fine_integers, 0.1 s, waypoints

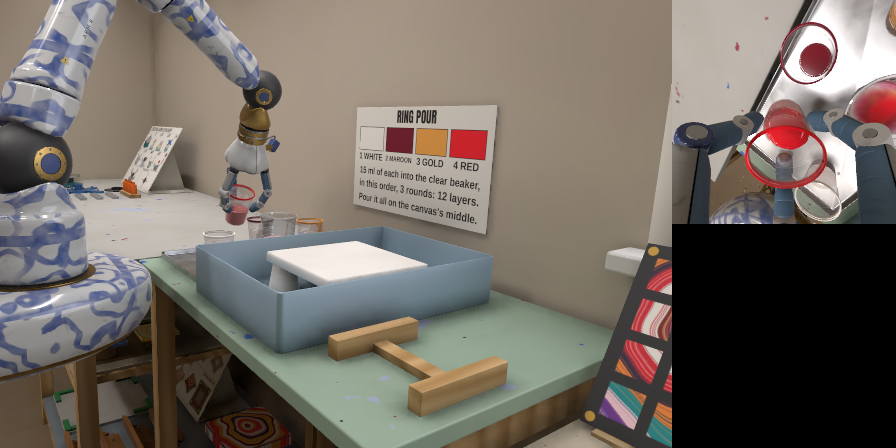R 453 165 125, -2 41 -91, 0 -91 -41, 46, tips 0 -29 146, 27 16 146, -27 16 146. Base. Camera 5 -863 290, 56 81 -18, 83 -56 4
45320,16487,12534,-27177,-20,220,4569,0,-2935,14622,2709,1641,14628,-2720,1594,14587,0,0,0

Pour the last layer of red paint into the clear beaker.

51008,14875,14487,-22771,-110,126,3085,0,-2125,14380,1634,964,14258,-1754,1034,14265,17,2,5
